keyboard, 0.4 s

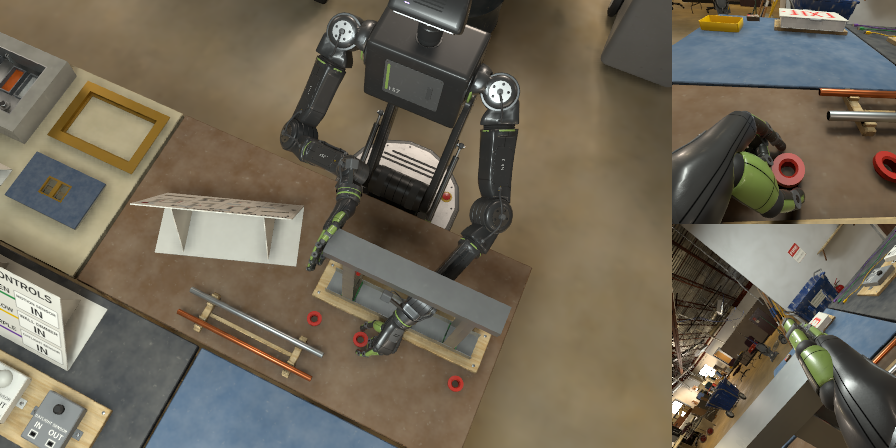R 37 1355 466, 47 0 -88, -88 0 -47, 30, tips 56 104 74, 27 144 97, 4 154 102, -17 145 97, -39 121 88. L 67 1692 328, -63 77 13, 19 -1 98, 33, tips 14 -13 124, 14 -80 126, 6 -43 73, -10 -40 63, -22 -40 57. Base. Camera 1710, 0 93 37, 100 0 0

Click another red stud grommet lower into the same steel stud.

R> x1 L> d1 r1 x1 ring 0 0 1 little 0 0 1
